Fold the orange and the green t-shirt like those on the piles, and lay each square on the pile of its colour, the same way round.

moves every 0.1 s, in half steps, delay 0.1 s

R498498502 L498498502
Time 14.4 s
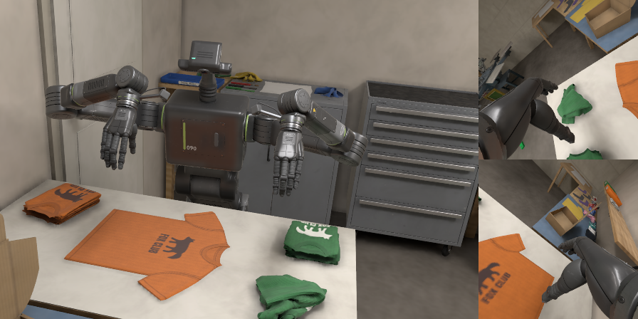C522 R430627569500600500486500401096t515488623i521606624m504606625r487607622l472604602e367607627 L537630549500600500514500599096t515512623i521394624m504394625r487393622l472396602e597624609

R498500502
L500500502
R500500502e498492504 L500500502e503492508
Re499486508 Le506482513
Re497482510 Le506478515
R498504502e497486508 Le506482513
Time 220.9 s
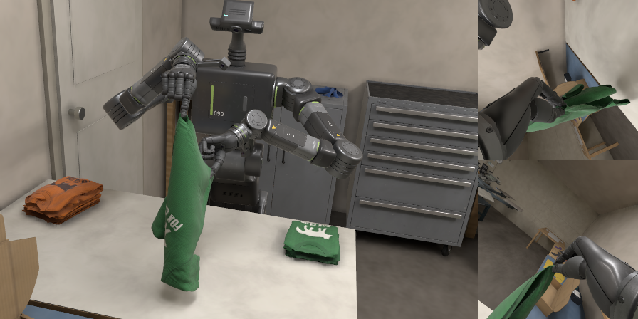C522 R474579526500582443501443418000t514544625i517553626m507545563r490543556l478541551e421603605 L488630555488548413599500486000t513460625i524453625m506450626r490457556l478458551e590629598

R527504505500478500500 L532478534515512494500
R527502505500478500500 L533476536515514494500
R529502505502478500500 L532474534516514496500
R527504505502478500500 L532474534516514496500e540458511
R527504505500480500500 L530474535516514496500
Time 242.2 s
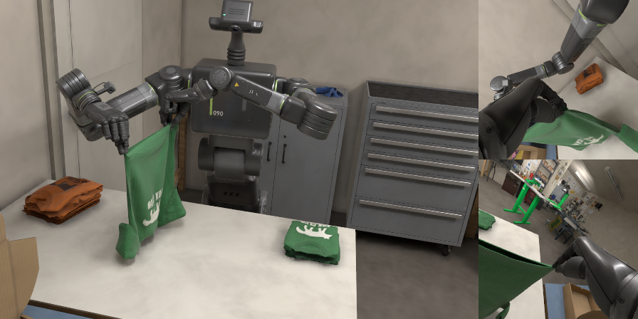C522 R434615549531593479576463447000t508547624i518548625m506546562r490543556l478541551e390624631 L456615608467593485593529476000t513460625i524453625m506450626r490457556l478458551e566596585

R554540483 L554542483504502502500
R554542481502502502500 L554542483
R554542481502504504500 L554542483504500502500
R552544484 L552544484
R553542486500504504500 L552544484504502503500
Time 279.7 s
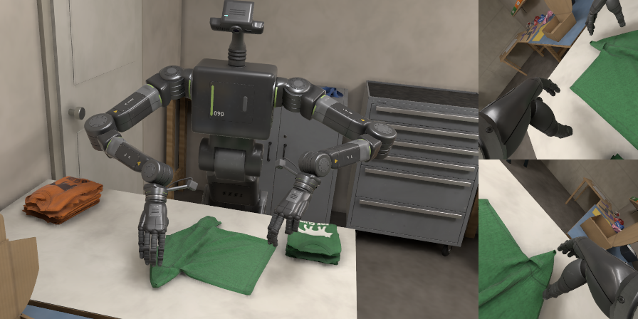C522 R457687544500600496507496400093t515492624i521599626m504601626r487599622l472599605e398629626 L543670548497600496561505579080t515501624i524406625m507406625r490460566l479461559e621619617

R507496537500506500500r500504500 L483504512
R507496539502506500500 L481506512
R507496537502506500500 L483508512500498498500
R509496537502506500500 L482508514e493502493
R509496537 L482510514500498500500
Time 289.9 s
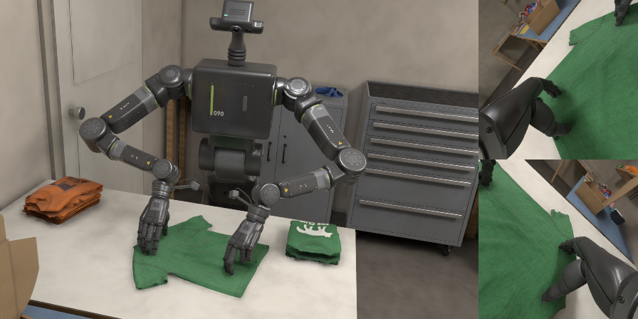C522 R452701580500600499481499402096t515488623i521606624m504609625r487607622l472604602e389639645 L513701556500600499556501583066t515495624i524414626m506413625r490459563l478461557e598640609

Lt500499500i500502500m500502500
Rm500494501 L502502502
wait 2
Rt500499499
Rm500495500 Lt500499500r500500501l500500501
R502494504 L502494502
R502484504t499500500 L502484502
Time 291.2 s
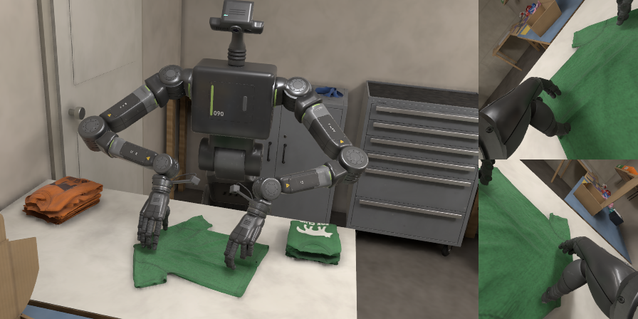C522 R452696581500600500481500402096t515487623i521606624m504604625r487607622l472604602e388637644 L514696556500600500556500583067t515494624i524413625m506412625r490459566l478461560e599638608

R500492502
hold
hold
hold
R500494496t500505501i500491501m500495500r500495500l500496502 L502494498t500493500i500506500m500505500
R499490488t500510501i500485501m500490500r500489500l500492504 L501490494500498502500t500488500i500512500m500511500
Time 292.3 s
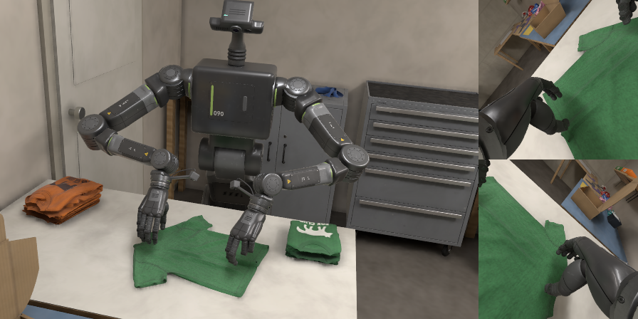C522 R451691575500600500481500402068t515505624i521585625m504590625r487590622l473588609e388635641 L514691552500600500554501584046t515484624i524424625m506422625r490459566l478461560e599636606

R496480464t500512500i500488500m500488500r500488500l500489500 L501484478500496500500t500493500i500505500m500505500
R496482464t500510500i500490500m500488500r500488500l500489500 L501488478500494500500t500498500m500503500
R498486464t500509500i500495500m500489500r500489500l500496500 L501490478t500497500
R497486462t500502500i500497500m500495500r500495500l500497500 L499490478500496500500t501494499i500503499m500504499r500500499l501500499
R495490462t500503500m500496500r500496500 L499490476500496500500t500499500i500501500m500501500r500501500l501500500
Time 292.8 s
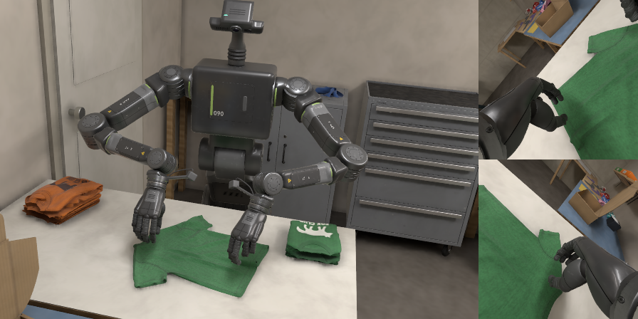C522 R450687565500600500481500402034t515522624i521569625m504571625r487571622l473571609e390632636 L514688546500600500551500586028t515475624i524432625m506432625r490459566l478461560e597634604

R495490462t500499500m500499500 L499492476500494500500t500496499i500503499m500502499l501500499
R495492462t500508498i500495499m500497499 L501494476t500502501i500499501m500499501l500500501
R497492460t500502500i500499500m500499500 L499494478498496500500l500500501
R497496462t500505499i500497499m500498499 L499496476498494500500r500499500l500500501
R497496462t501511498i500495499m500497499 L499496476500494500500l500500499
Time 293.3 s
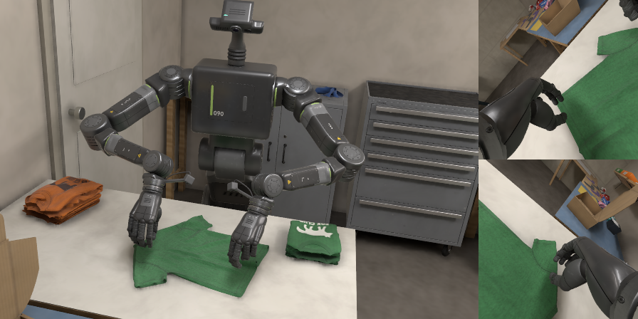C522 R449685554500600500481500402024t515527623i521565625m504567625r487568622l473570609e394631631 L514687539500600500547500588025t515473624i524433625m506433625r490460566l479461560e594634602

R497496460t500499500i500502500m500501500e517492478 L499498476500496500500l500500499e486492488
R497498460m500501501e517492478 L499500478500496500500
R497502462t499493502m500502501e520496479 L499502478500494500500
R496506464 L499504478500494500500
R498512464 L498508480498494500500
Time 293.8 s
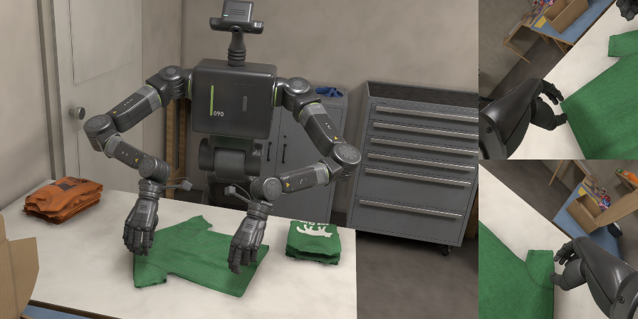C522 R448685544500600500481500402025t515527624i521567625m504567625r487568622l473570609e399630626 L514687533500600500543500590026t515474625i524433626m506433626r490460566l478461559e590633600

R498516466 L498514482
R498518468 L500516482500496500500
R499518472 L500516484500496500500
R499518476 L498512486500496500500
R500512482 L499510490500496500500
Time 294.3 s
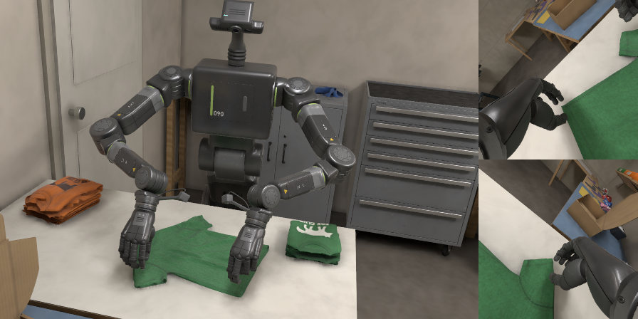C522 R448689535500600500481500402026t515526625i521567625m504567625r487568622l473570609e405631622 L514691528499600500540500592026t515474625i524433626m506433626r490460566l478461559e586634598

R499508490500502500500 L497506494
R500504496 L500502498
R500500500
hold
hold
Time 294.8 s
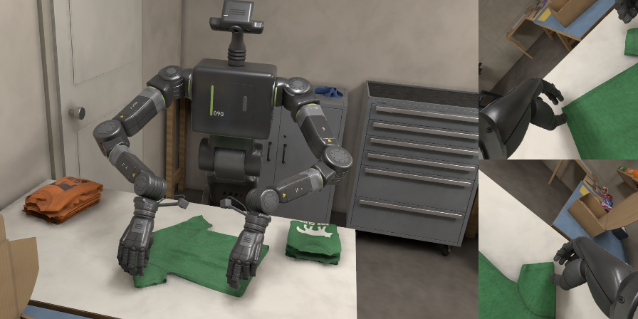C522 R447692531500600500480500402026t515526625i521567625m504567625r487568622l473570609e407632620 L513693525499600500538500593026t515474625i524433626m506433626r490460566l478461559e584635598

R500504504 L500502502
R501516506 L498514504
R501526508 L497522506
R501528506 L497524506
R501526506498498500500 L497524506
R501526508 L497524506
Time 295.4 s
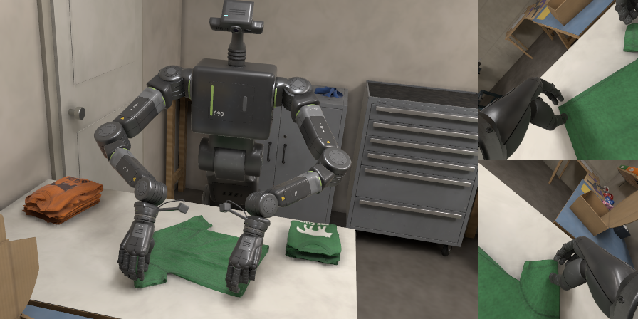C522 R447697532500600500480500402026t515526625i521567625m504567625r487568622l473570609e408635621 L513697526500600500538500593026t515474625i524433626m506433626r490460566l478461559e583637599

R499522506 L499520506
R500512502 L500512504498500498500
R500508502 L500506502
L500508502
hold
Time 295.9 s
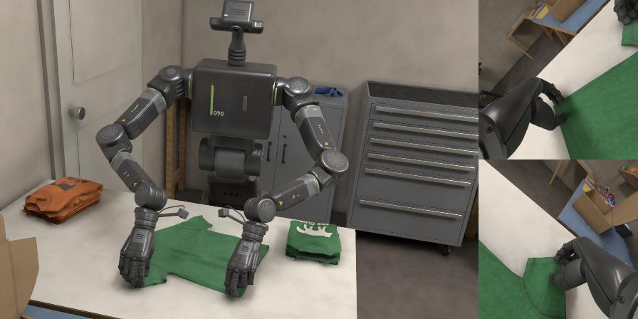C522 R448701533500600499481499402027t515526625i521567625m504567625r487568622l473570609e409637622 L512701527500600499538501593026t515474625i524433626m506433626r490460566l478461559e581639599

R500506502i500500501
Rt501501500 Lt501500500
L502506502
hold
Ri500501500
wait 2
Rt501506500i500494500m500495500r500495500l500495500 Lt500494500i500506500m500505500
hold
Ri500494500m500495500r500495500l500495500 Li500507500m500506500
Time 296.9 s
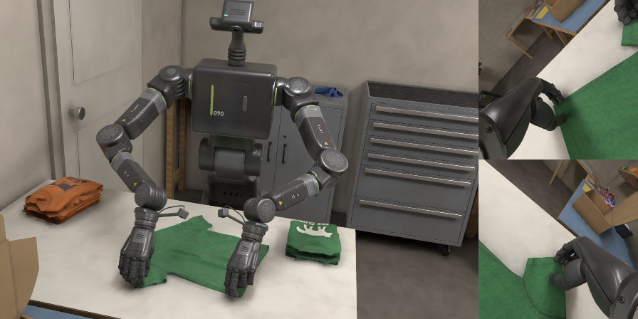C522 R448701533500600499481499402025t515526625i521566626m504567625r487567622l472569610e409637622 L512701527500600499538501593025t515474625i524434626m506434626r490460566l478461559e581639599

Rt500506500i500493500m500495500r500494500l500494500 Lt501494500i500507500m500506500
Rt500506500i500494500m500495500r500495500l500494500 Lt501494500i500507500m500506500
R498504504t500506500i500493500m500495500r500494500l500494500 Lt501494500i500507500m500506500
R498506504t500506499i500493499m500495500r500494500l500494500 Lt501493499i500507499m500506499
Rt500507499i500493499m500495500r500494500l500494500 Lt501493500i500507499m500506500
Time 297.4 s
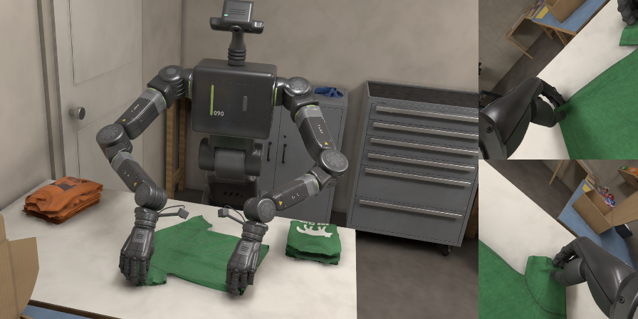C522 R448701533500600499481499402009t515534625i521557626m504558625r487558622l472560610e409637622 L512701527500600499538501593008t514467625i524445626m506443626r490460566l478461559e581639599

R500506502i500493499m500495500r500494500l500494500 Lt500493500i500507499m500505500
Rt500505500i500494499m500495500r500494500l500494500 Lt500499500m500505500
Rt500505500m500495500r500495500l501494500 Lt501497499i499504499
Rt500506500m500495500 L502506504t502481494i497508497m499508496r500500499l500500499
Rt501509497i499495498m500498499 L502506504t503468487i495513494m498513492r500500497l501500497
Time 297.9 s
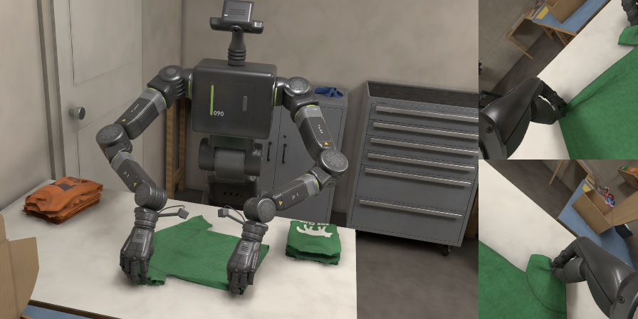C522 R448701533500600499481499402000t514539625i521549625m504551626r487549622l472551610e409637622 L512701526500600499538501593000t514465626i525451625m506449626r490460566l478461559e581639599

Rt503522491i498489495m500494496 Lt505460481i493518492m498517490
Rt504534484i498483492m501491495 Lr500500497
Rt505536482i498481491m501489495 Lt504460481r500500497l501499497
Rt506535482
Lm498517490r500500497
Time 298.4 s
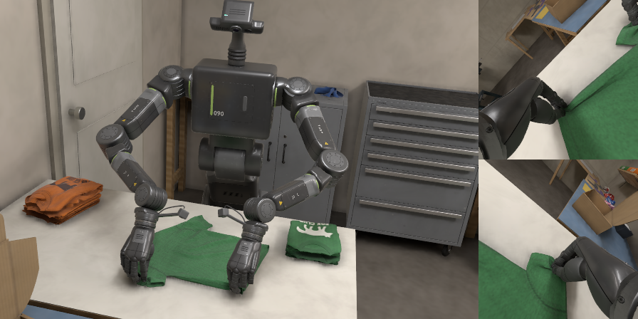C522 R448701533500600499481499402000t513542625i520547625m504551626r487547622l473549610e409637622 L512701527500600499538501593000t514464626i525452625m507450626r490460562l479461556e581639599

Rm502489494 L502508502r500500497l500500498
Ll500500498
L502506504r500499497l500500498
Ll500499498
hold
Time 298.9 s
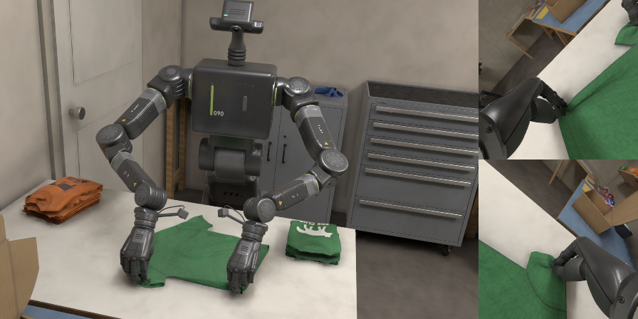C522 R447701533500600499481499402000t514542624i521547625m505551626r487547622l473549610e409637622 L512701527500600499538501593000t514463626i525452625m506450626r490459558l479460552e581639599

Lr499499499
Ll500499500
Lr500499499
Lr500498499
L502508502
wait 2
R503492508498500500500 L503502506498498502500
R505478511496500500500 L505496507494498503500
R506466513494500501500 L505490507492500503500
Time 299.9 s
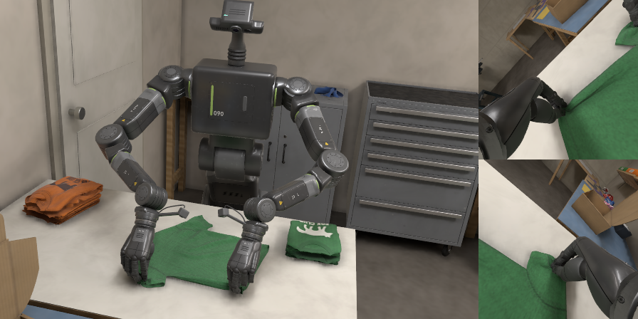C522 R448700533499600498481498402000t514543624i521547625m505551626r487547622l473549610e408637622 L512701527499600498537502593000t514463626i525452625m506450626r490457556l478458551e582639600

R506460513494500501500 L505486507492500503500
R506462515494500501500 L503484508493500505500m498517489
R504466514494500501500 L503486508493500505500
R503478508496500500500 L502490504
hold
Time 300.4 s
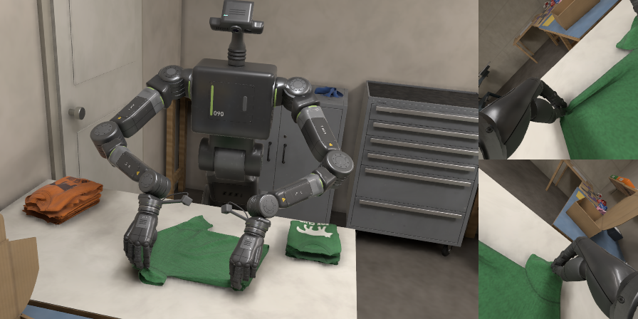C522 R449692536499600493481493402000t514543624i521547625m505551626r487547622l473549610e404635625 L513698528496600492537509592000t515463626i525452625m507450626r490457556l478458551e586640602

hold
R500498502
hold
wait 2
R501492506498500500500 L500496504498500500500
R503484512496500500500 L501492506496500500500
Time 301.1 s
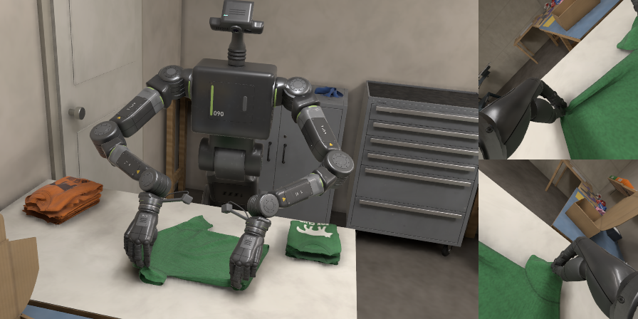C522 R449691536499600493481493402000t514543624i521547625m505551626r487547622l473549610e403635625 L513698528496600491537509592000t515463626i525452625m507450626r490457556l478458551e586640602

R506476517496500500500 L503488508494500501500
R509472521494500501500 L503486508492500503500
R509470527492500503500 L503486510490500503500
R510472533492500503500e483494510 L501486512490500503500
R512476535492500501500 L503488512490500503500
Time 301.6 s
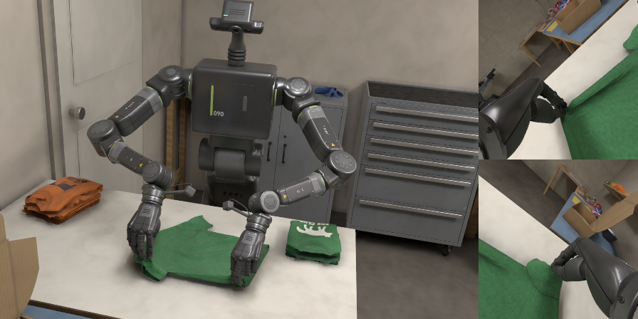C522 R450686540498599488481488403000t514543624i521547625m505551626r487547622l473549610e400635627 L513695529495599486537515592000t515463626i525452625m507450626r490457556l478458551e589641604

R513478537492500501500 L504490514490502503500
R515482539492500501500 L504492514491502505500
R515484540492500503500 L506490513491500505500
R515488540494500503500 L506492513490500503500
R517490540494500501500 L506494515490500503500
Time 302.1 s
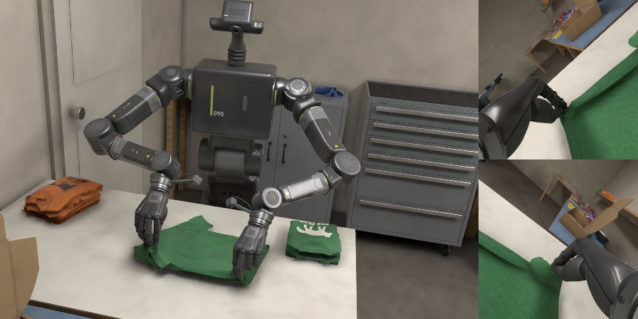C522 R454680550496598481481480404000t514543624i521547625m505551626r487547622l473549610e397635631 L514693532491597477537524590000t515463626i525452625m507450626r490457556l478458551e594643608

R515494540494500501500 L506498515492500503500
R515496542492500501500e494506513 L506498515493500505500
R515500542492500501500 L504498514491500505500
R515502542494500501500 L504498514490500503500
R515506542494500503500 L506500515490500503500
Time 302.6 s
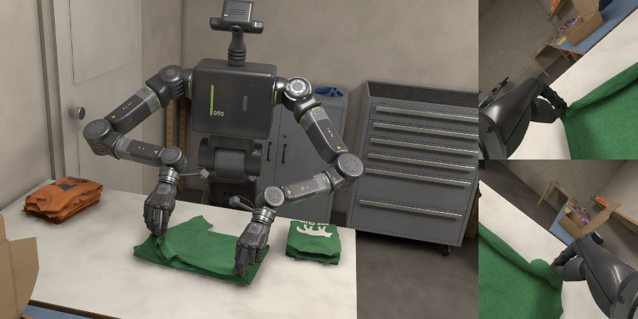C522 R457679559496597475481475405000t514543624i521547625m505551626r487547622l473549610e395637635 L515692535488595471536532588000t515463626i525452625m507450626r490457556l478458551e597646613

R515508540492500503500 L506500515490500503500
R517510540492500501500 L506502515490500503500
R515512540492500501500 L504500514490500503500
R515516539492498501500e503516512 L504502514491500505500e510510517
R513520537492500503500e503516512 L504504514491500505500
